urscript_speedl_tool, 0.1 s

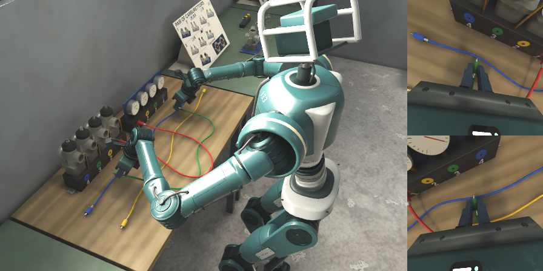R -109 971 1383, -41 87 28, 57 0 82, 12. L -291 970 964, -47 88 10, 23 1 97, 12. Base. Camera 1023, 0 64 77, 100 -1 0

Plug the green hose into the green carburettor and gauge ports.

speedl(in_tool([0.059, -0.047, 0.050, 0.24, 0.03, -0.40]), a=5) # right
rq_move(254) # right
speedl(in_tool([0.050, 0.049, 0.052, -0.24, 0.00, 0.42]), a=5) # left
rq_move(254) # left
set_base([0.000, 0.000, 0.00])
